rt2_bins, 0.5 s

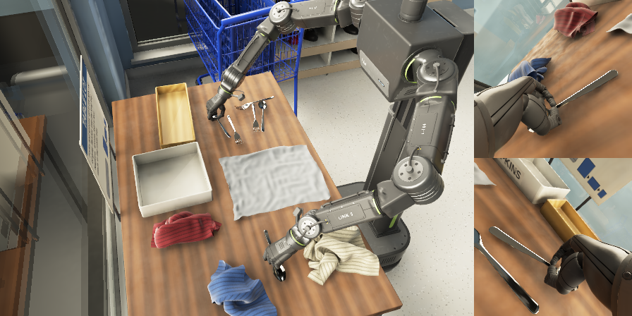R 609 -293 815, 0 0 -100, 98 20 0, 0, tips 14 30 90, 16 44 91, 5 38 54, -9 35 49, -18 33 45. L 570 386 815, 0 0 -100, -100 -5 0, 0, tips 15 -31 90, 17 -44 91, 5 -37 55, -8 -35 48, -18 -35 44. Base. Camera 789 919 1906, -14 -66 -74, -97 24 -3

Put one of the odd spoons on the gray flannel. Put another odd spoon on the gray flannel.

0 128 128 143 128 128 128 254 128 129 128 128 128 128 128 128 128 128 128 128 128 129 127 128 128 143 128 128 128 255 128 128 128 128 128 128 128 128 128 128 128 128 128 128 128 128 128 128
